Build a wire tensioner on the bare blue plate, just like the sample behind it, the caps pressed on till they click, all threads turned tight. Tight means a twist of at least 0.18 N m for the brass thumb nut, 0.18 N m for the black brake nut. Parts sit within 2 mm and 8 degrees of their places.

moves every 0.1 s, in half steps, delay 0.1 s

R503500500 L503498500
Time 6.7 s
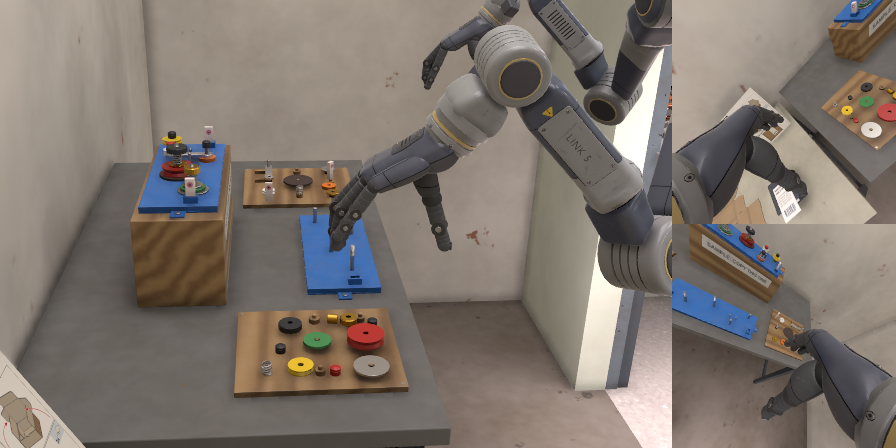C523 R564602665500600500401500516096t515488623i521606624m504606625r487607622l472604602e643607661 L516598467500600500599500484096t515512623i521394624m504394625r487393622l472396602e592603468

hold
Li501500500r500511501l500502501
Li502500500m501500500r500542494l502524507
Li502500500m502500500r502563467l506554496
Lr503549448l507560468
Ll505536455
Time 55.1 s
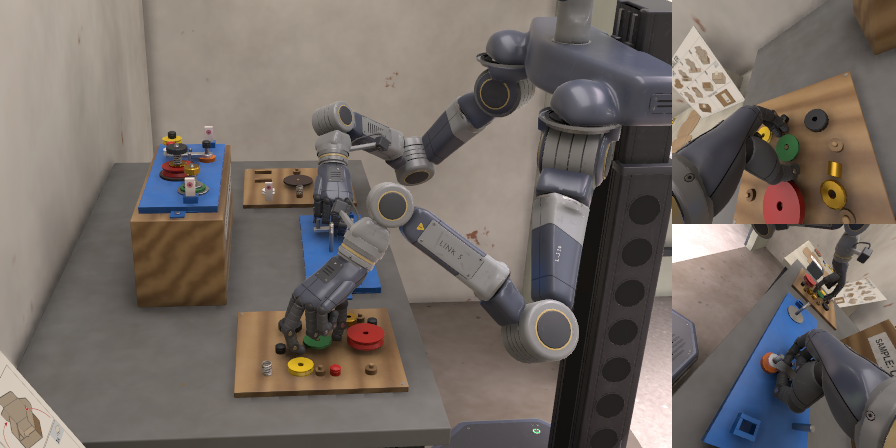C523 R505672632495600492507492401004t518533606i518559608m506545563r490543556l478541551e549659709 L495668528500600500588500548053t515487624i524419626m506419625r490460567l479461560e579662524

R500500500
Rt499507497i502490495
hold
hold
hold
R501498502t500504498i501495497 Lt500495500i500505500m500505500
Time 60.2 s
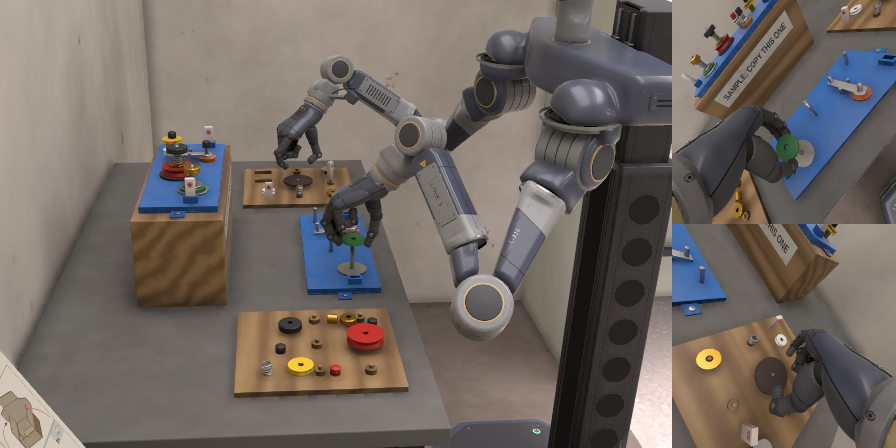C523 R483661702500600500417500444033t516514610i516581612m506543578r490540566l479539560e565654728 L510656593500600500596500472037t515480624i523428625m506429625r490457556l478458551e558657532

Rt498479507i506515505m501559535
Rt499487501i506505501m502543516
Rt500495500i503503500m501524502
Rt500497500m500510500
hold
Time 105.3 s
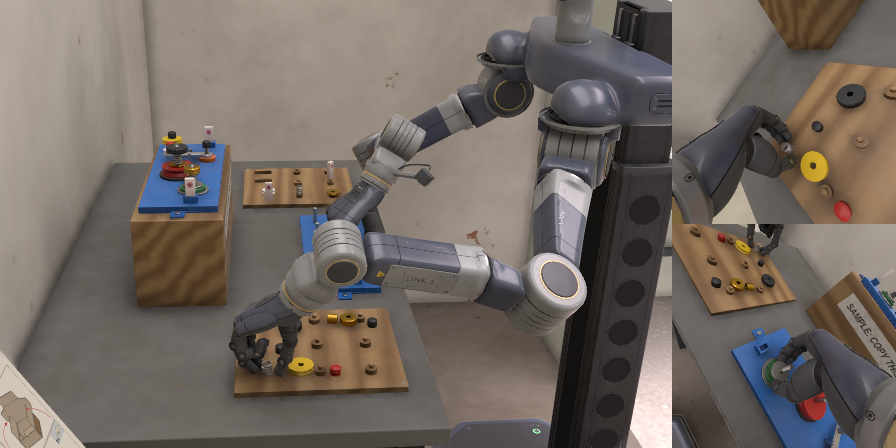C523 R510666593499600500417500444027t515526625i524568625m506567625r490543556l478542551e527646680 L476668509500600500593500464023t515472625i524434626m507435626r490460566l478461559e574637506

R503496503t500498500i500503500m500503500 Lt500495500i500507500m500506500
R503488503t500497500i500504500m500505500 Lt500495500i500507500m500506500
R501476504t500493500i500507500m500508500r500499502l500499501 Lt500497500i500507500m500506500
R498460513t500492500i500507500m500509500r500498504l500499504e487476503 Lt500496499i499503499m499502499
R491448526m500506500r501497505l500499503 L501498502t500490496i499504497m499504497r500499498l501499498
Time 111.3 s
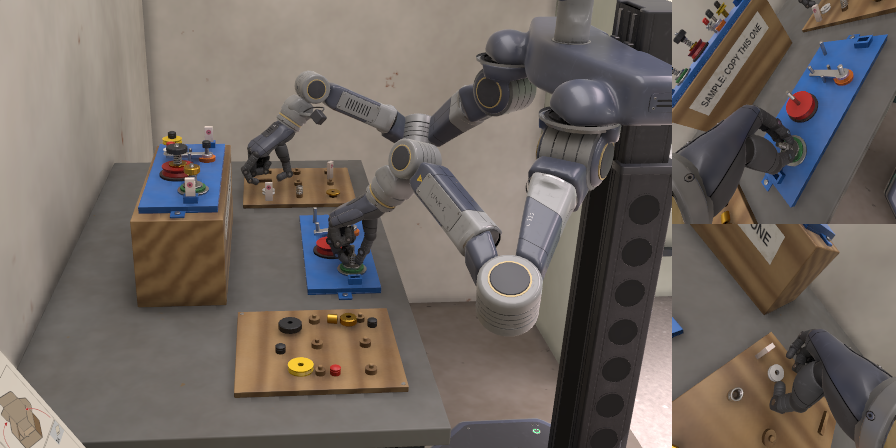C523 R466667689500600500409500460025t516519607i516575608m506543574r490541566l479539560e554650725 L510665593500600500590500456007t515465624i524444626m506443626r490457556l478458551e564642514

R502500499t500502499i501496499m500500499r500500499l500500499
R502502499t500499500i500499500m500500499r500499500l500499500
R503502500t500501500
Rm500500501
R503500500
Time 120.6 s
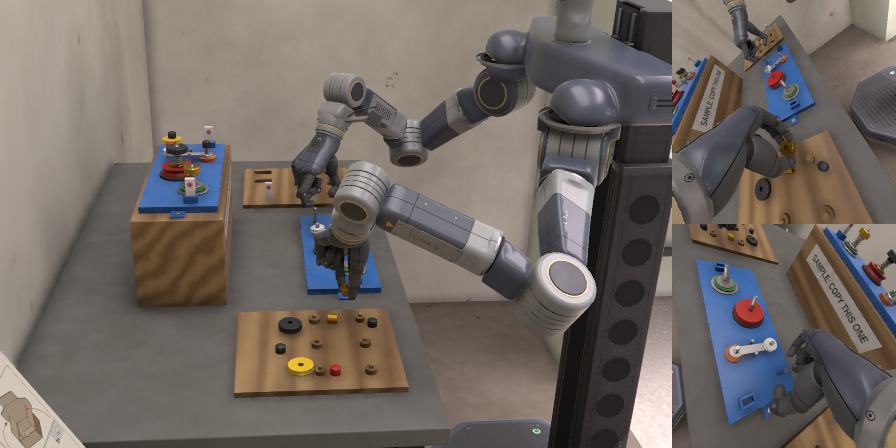C523 R497660648509600500432506427031t515515607i516579608m506543574r490540565l478539558e548651718 L508658553500600500522500403021t515472625i524437626m506436625r490460560l479461554e577636505

R514490569501516504500 L503494510500464500500t501490497l500499498
R514490569501516504500 L503496510501464502500
R511488569501516504500 L502496512501464502500m500504499r499499499l500499499e520504496
R512490566501516504500 L502496512500464500500
R511492559501518504500 L503496510500464500500
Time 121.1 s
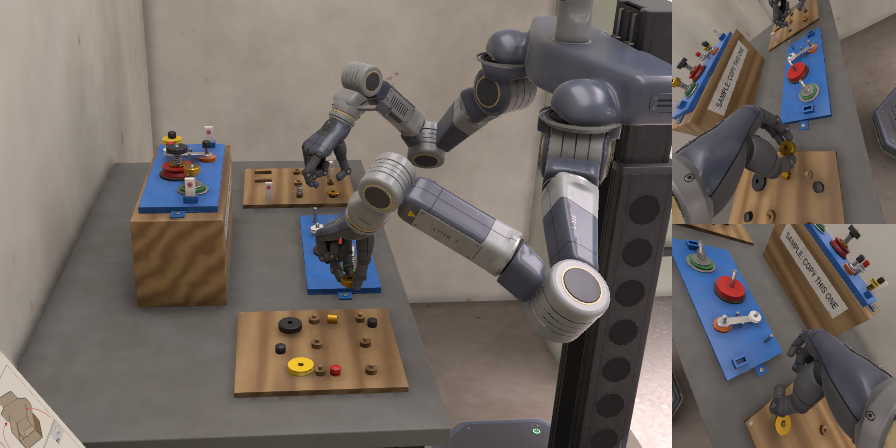C523 R499658665505600499422503438031t515515607i516579608m506543574r490540566l479539559e561654725 L508657557500600500550500414021t515473624i525438626m506436625r490459557l479459552e582638505

R511494551502520506500 L503496510500464500500t501490498r500499499l500499499
R511496543501516504500e532504510 L502494514500464500500
R508500540501508502500 L503494519500464500500
R507508539 L504494523500464500500
R507516536 L504492526500464500500
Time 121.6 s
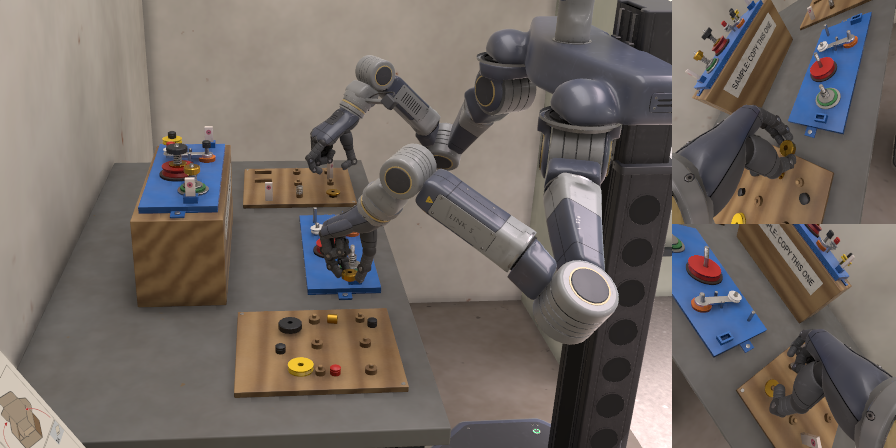C523 R502656680500600500413500451031t515515607i516579608m506543574r490540566l479539559e571656728 L508655561500600500579500439021t515473624i525438626m506436625r490458556l478458551e584639504

R505520522 L504490526500464500500t502488497i498506498m500505498r500499500
R502518506 L504492526500464500500t502486497i498507498m500506498
R502510499 L504492526500464500500e467484502
R502502499 L504492526500464500500e460480505
L504492526500462500500t501486496e452482509
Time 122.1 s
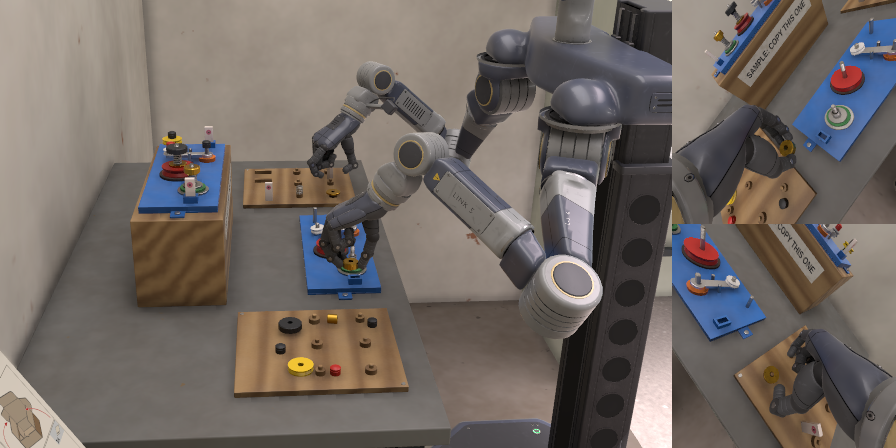C523 R503661685500600500413500451031t515515607i516579608m506543574r490540566l479539559e576660726 L509653568500600500595500469021t515472625i524437626m506436625r490457556l478458551e578636505

L504492526500462500500
L504492526500464500500
L504492526500464500500
L504492526500464500500
L504492526500464500500e437464527
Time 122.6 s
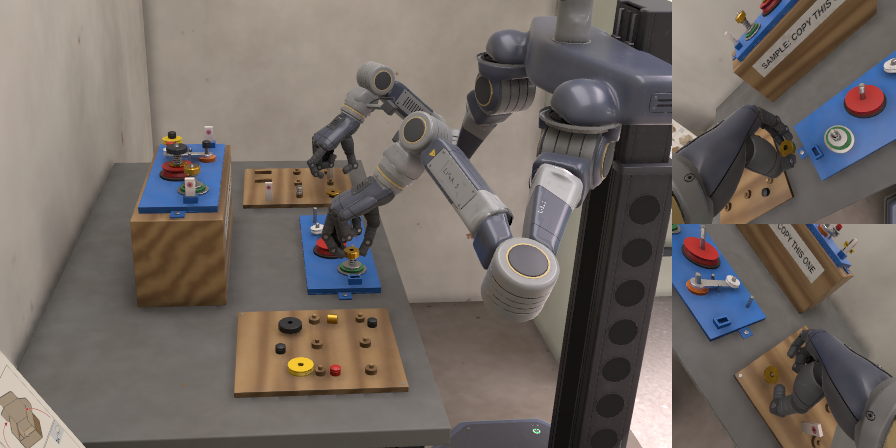C523 R503661685500600500413500451031t515515607i516579608m506543574r490540566l479539559e576660726 L509652575500600500600500505021t515472624i524437626m506435626r490457556l478458551e564632509

L504494523500464500500e443440519
L503494519500464500500e449432520
L503496516500464500500e453430525
L503496516500464500500e455434530
L502494514500462500500t501488497e458440533
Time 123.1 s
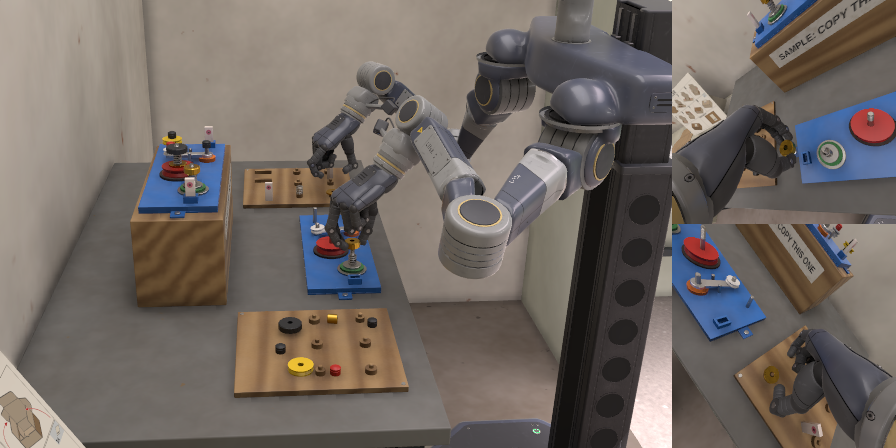C523 R503661685500600500413500451031t515515607i516579608m506543574r490540566l479539559e576660726 L509650581500600500592500538021t515472624i524437626m506435626r490457556l478458551e548617516

L503496513500462500500t501487496m500507497e462440535
L503496513500464500500t501489497m500506498e469438537
L502496512500464500500t501487497e473442539
L502496512500464500500e476454539
L503496513500466500500m500507497e478462539
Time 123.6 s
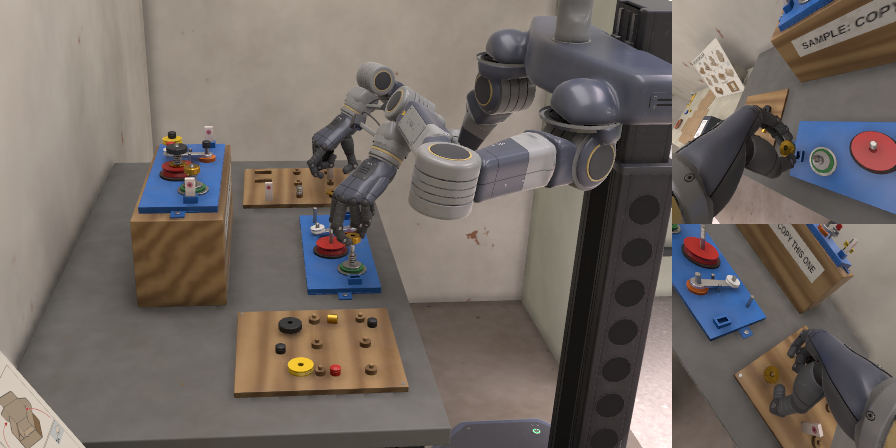C523 R503661685500600500413500451031t515515607i516579608m506543574r490540566l479539559e576660726 L510650584500600500573500568021t515472624i524437626m506436625r490457556l478458551e539600526

L505498527500476500500e476468546
L505500540502488499500e477470551
L504512533e487468537
L503524519500500500500e494474526
L502518506
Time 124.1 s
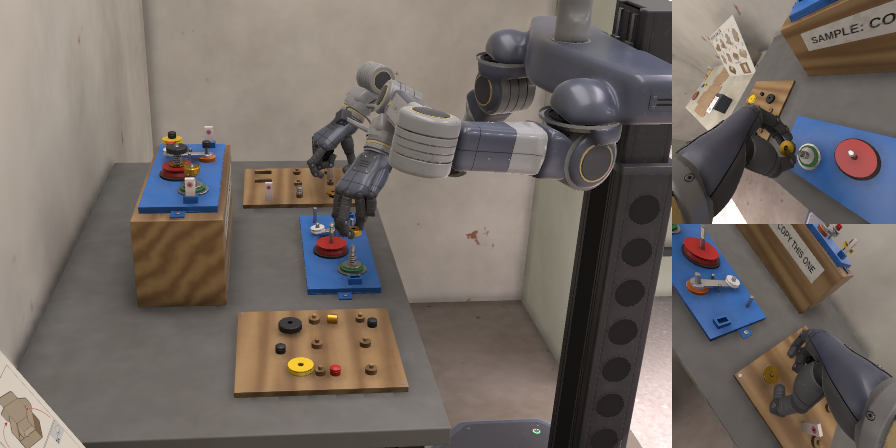C523 R503661685500600500413500451031t515515607i516579608m506543574r490540566l479539559e576660726 L510651592500600500559500581021t515472625i524437626m507436625r490457556l478458551e533591538

hold
hold
L503498500
hold
hold
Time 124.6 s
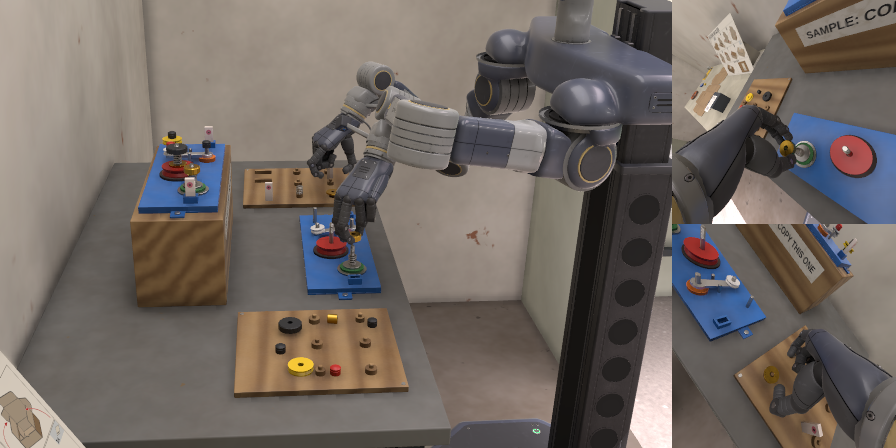C523 R503661685500600500413500451031t515515607i516579608m506543574r490540566l479539559e576660726 L510653593500600500559500580021t515472625i524437626m507436625r490457556l478458551e533590540

hold
hold
Lt502486496m500506498
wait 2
Rt501500501i500501502m500500501
Rt502496508i501506510m500501512
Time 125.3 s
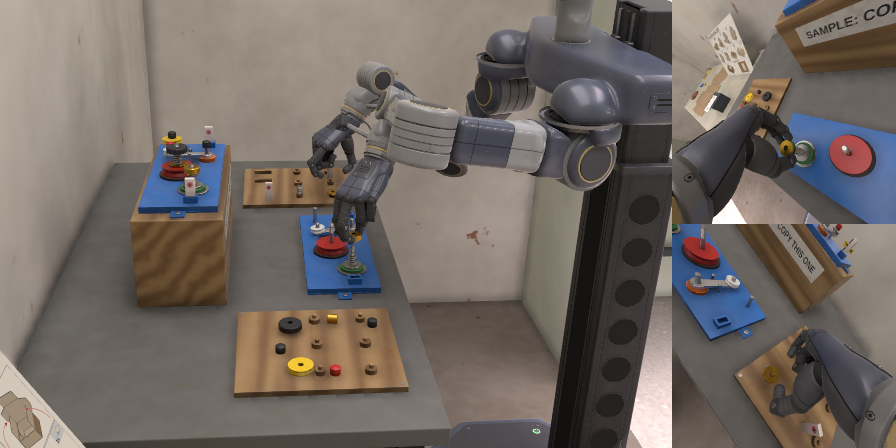C523 R503661685500600500413500451031t515515607i516579608m506543574r490540566l479539559e576660726 L510653593500600500559500580021t515472624i524437626m507436625r490457556l478458551e533590540

Rt503487515i502516516m499514534
Rt497479514i505522512m499537545
Rt498479507i506515506m501557535
Ri505505501m502547514
Ri503503500m501526502
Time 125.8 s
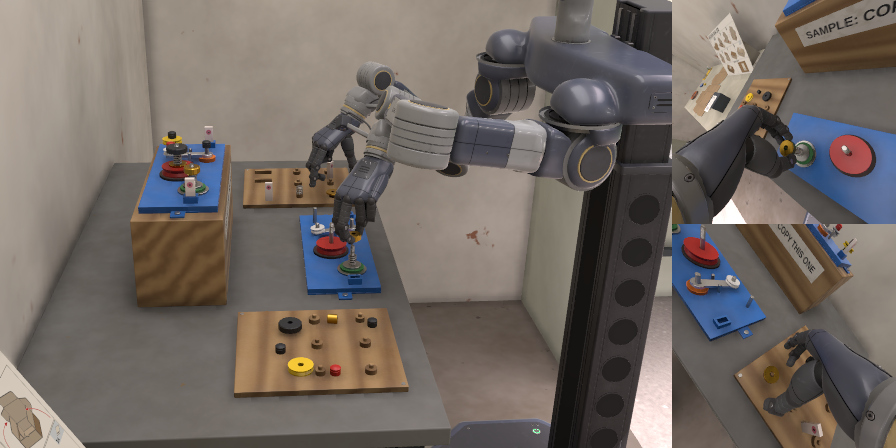C523 R503661685500600500413500451082t515494624i520603625m505580624r490540566l479539559e576660726 L510653593500600500559500580021t515472624i524437626m507436625r490457556l478458551e533590540

Rt500497499m500509499
hold
hold
R503500497500502500500t500508501i500494501m500497500 L500504497e502494499
Rt500517502i500486501m500488500 L502510496500498500500e502492499
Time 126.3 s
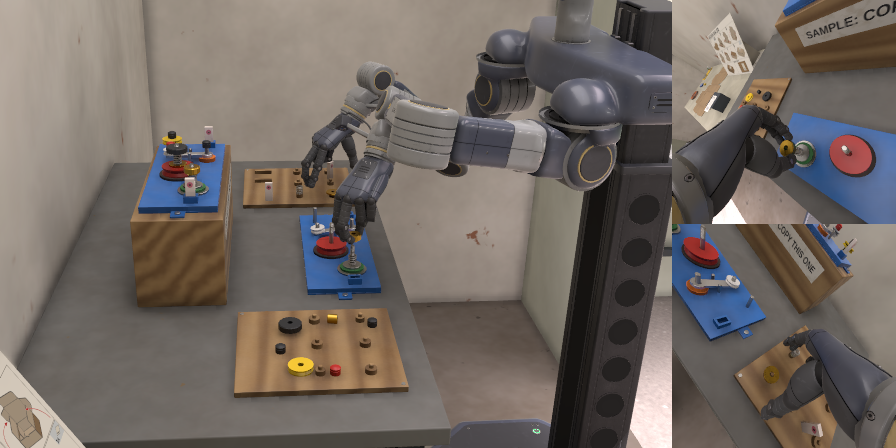C523 R503661685500600500413500451096t515488623i523606624m506606625r490540566l479539559e576660726 L510653593500600500559500580021t515472624i524437626m507436625r490457556l478458551e533590540

R502500499501502502500t499517501i500486500m500488500 L502514496e500496500
R502500499501502502500t499513500i500489500m500488500 L502516499
R502502499500504500500t500512500i500488500m500488500 L502518499
Rt500513500i500487500m500488500 L502518499501508502500
Rt500506500i500489500m500488500 L502512499501544502500
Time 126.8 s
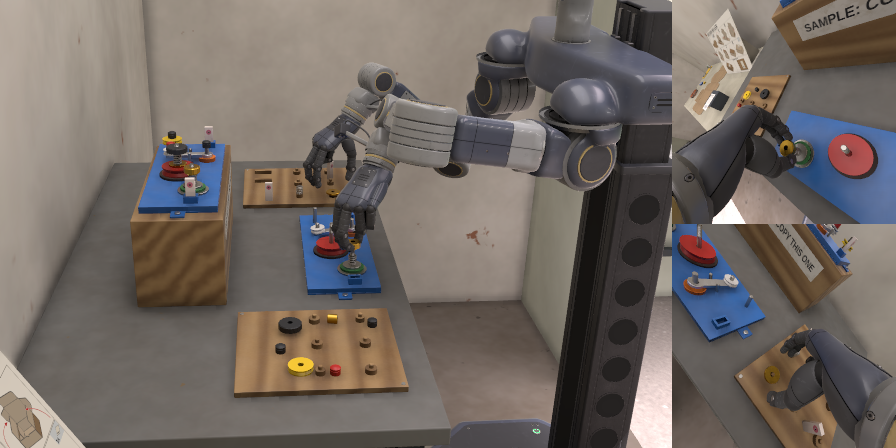C523 R503661685500600500411500454063t515509624i523586625m506589625r490540566l479539559e576660726 L510657593500600500559500581021t515472624i524437626m507436625r490457556l478458551e532590540

R503500497500502500500t500503500i500495500m500494500 L503504497500584500500e541482437
Rt500502500i500497500m500495500 L503500497500602500500
R503500497501502502500t500499500i500499500m500499500 L503500497500598500500e570488412
R502500499501502502500t500505499i500496499m500497499r500500499l500500499 L502498499501560502500t499486496
R500500500500502500500t500501500i500499500m500499500r500501500l499500500 L502498499501520502500
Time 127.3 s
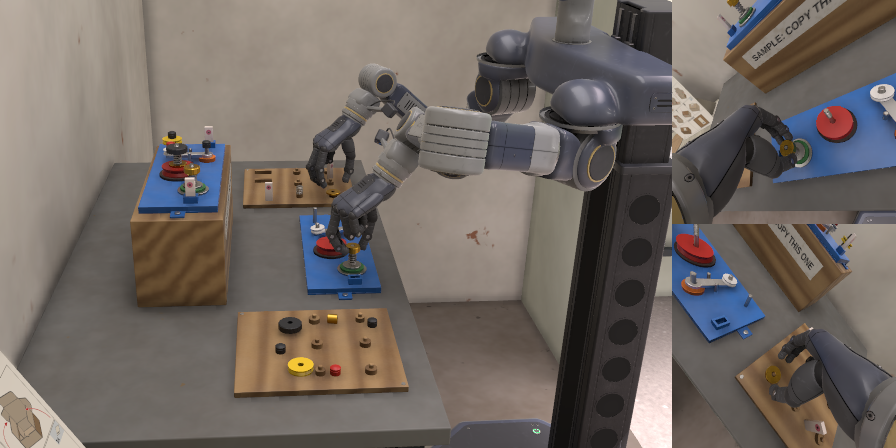C523 R503662685500600500411500455044t515517624i523575625m506577625r490540566l479539559e576661725 L510659593500600500597500523021t517472624i524437626m507436625r490457556l478458551e544587524

R500502500500504500500t500506500i500497500m500497500r500500499l500500499 L502500499500504500500
Rt500501500i500501500m500499500r500500501l500500501
R502502499t500499500i500502500
R502502499500502500500
hold
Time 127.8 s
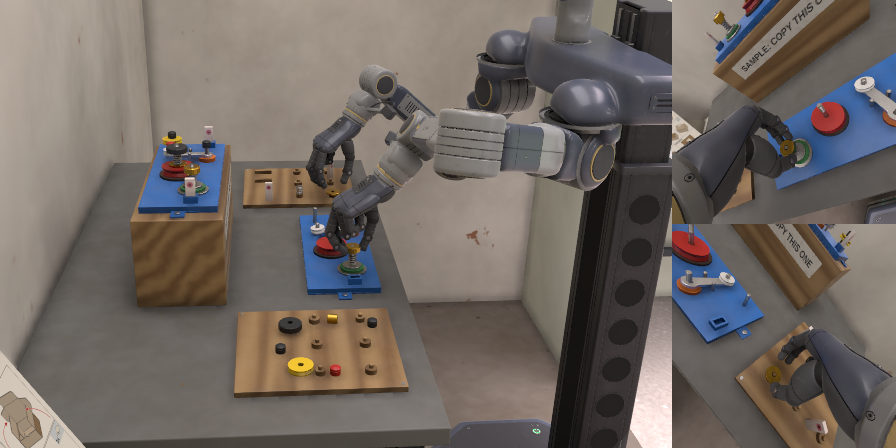C523 R503662685500600500410500457039t515520624i523574625m506575625r490540566l478539560e577661725 L510659593500600500599500514021t516472624i524437626m507436625r490457556l478458551e546587521

R504500499500502500500
R503502500500504500500
R502502499
R502506499
R503510497
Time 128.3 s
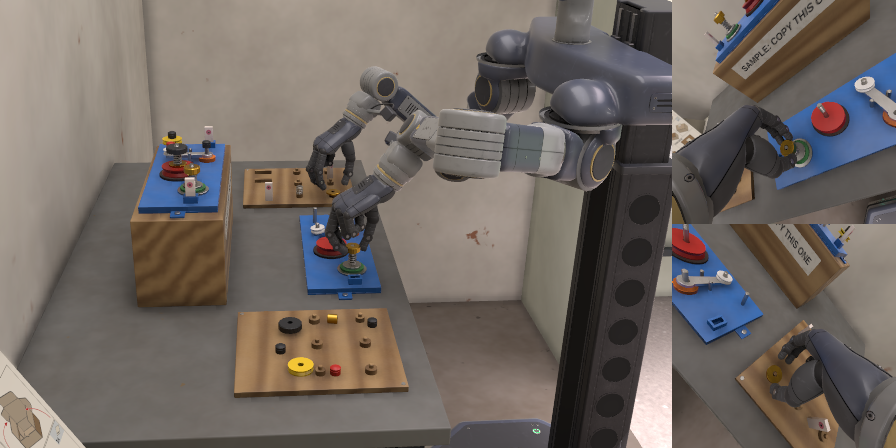C523 R503663685500600500409500460041t515519624i523575625m506575625r490540567l478539560e577662724 L510659593500600500599500514021t516472624i524437626m507436625r490457556l478458551e546587521

R502520499501502502500 Lt498486496
R502526499
R502518499
hold
hold
